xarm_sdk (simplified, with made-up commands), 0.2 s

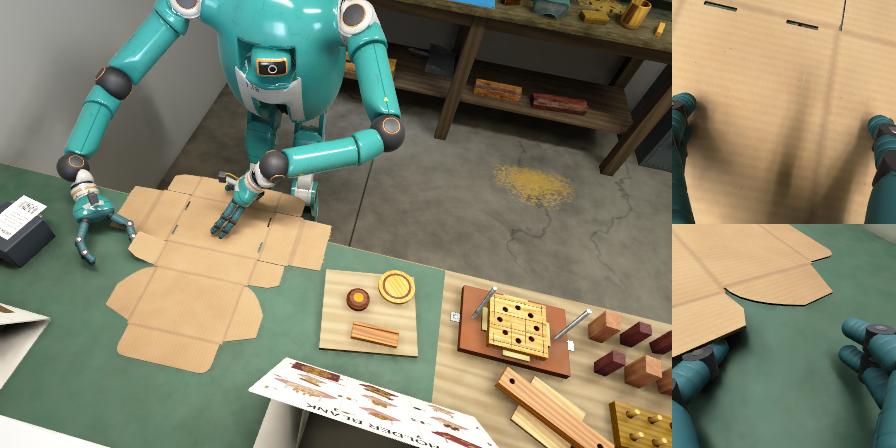R 697 -245 25, 65 63 -42, 75 -62 22, 88, tips 0 -53 146, 12 52 147, -12 52 147. L 506 -27 24, 6 -61 -79, -99 -15 3, 126, tips 0 76 145, 12 -74 147, -12 -81 144. Base. Camera 1192 344 962, -60 -6 -80, -18 98 7
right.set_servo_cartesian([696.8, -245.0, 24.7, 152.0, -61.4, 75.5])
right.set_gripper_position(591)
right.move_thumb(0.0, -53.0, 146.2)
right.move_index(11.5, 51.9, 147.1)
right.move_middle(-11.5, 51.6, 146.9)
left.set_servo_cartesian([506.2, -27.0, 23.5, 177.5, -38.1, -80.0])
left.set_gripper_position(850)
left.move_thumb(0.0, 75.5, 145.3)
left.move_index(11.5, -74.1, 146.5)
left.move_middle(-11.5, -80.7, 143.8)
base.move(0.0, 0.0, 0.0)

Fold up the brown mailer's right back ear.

right.set_servo_cartesian([698.0, -244.6, 24.5, 152.3, -61.2, 74.7])
right.set_gripper_position(592)
right.move_thumb(0.0, -51.4, 145.6)
right.move_index(11.5, 50.1, 147.1)
right.move_middle(-11.5, 49.3, 146.9)
left.set_servo_cartesian([503.6, -24.9, 11.0, 173.2, -37.3, -77.3])
left.set_gripper_position(812)
left.move_thumb(0.0, 75.1, 145.5)
left.move_middle(-11.5, -61.2, 150.8)
base.move(-0.1, 0.1, 0.0)
